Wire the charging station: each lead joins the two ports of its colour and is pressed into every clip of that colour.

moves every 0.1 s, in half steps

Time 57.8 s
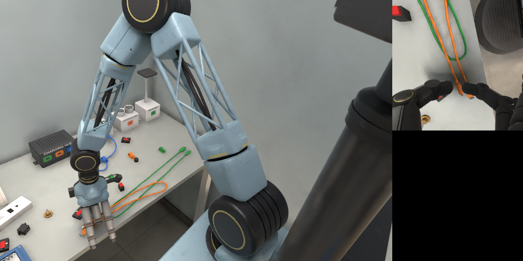C536 R434711403500600500548500412016t500479658i530624657m500518660r470622659e481537410

hold
R499506504
R497514507
R497522507
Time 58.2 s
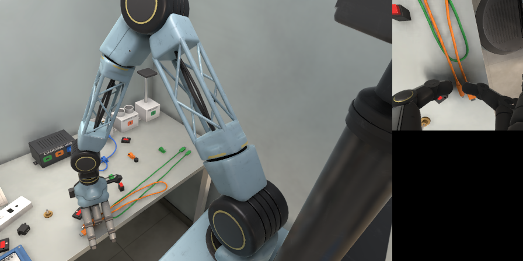C536 R434713404501600500548500412016t500479658i530624657m500518660r470622659e481538410

R497524505500498500500
R499522504
R500518502
R502512500
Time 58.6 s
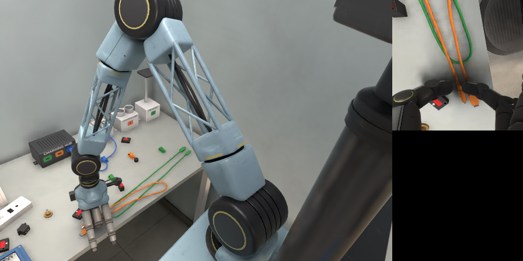C536 R434717404501600500549500413016t500479658i530624657m500518660r470622659e477541411

R502508498
hold
hold
hold
Rt500504500m500497500r500502498
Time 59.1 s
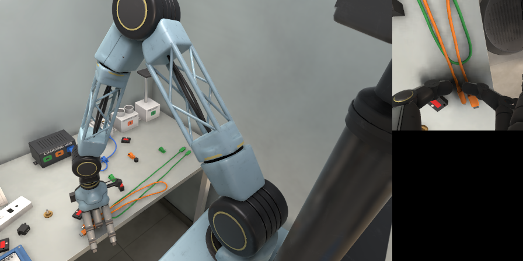C536 R434718404501600500549500413016t500479658i530624657m500518660r470622659e476542411

Rt500505500m500495500
Rt500505500
Rt500504500m500495500r500503497
Rt500504500m500495500
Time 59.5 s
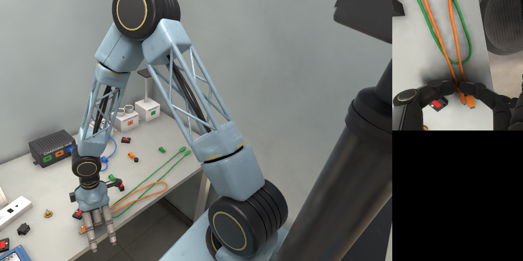C536 R434718404501600500549500413005t500485658i530624657m500512660r470621660e476541411

Rt500504500m500495500
Rt500504500m500495500
Rt500505499m500501500
Rt500502500
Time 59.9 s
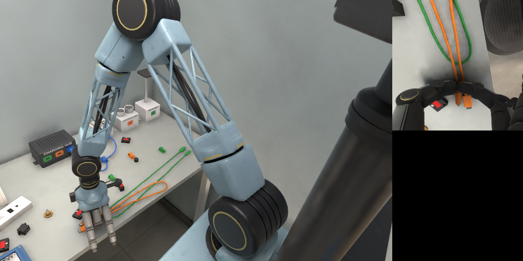C536 R434718404501600500549500413000t500488659i530624657m500511661r470621661e476541411

Rt500505497i500497502m500491495r500502498
Rt500509493i500493506m500481489r500499501
Rt500513490i500492506m500475484r500495504
R500498500t500514490i500492506r500493505
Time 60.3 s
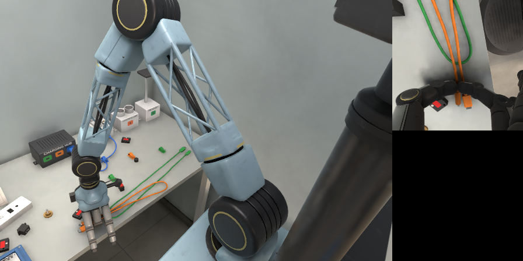C536 R434718404501600500549500413000t500488659i530617662m500509660r470617664e476541411

R500496500i500492506r500492506
R500490500t500515489i500492505m500476484r500492505
R500480500t500514490i500492505m500479487r500492505
R500468500i500492505r500493504
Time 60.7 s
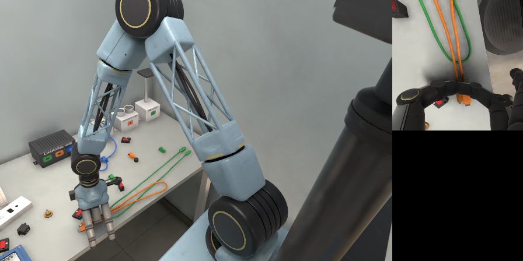C536 R434715404501600500549500413000t500489658i530608669m500506658r470607670e478540411

R500460500i500492504r500493504
R500462502i500493504r500493504
R500470500i500493504r500494503
R500482500r500496502
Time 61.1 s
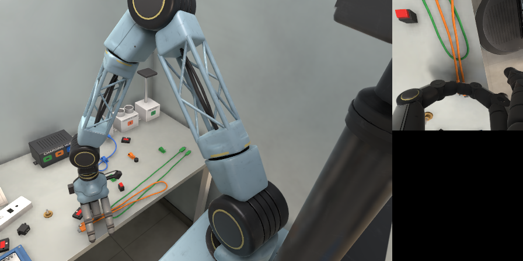C536 R434708404500600500549500413000t500489658i530599674m500506658r470599675e484535411

Rt500512492i500493504m500482489r500495502
R500498500t500508494i500491504m500488492r500491504
Rt500504496i500491504m500494496r500491504
Rt500500498i500491503m500500499r500491504
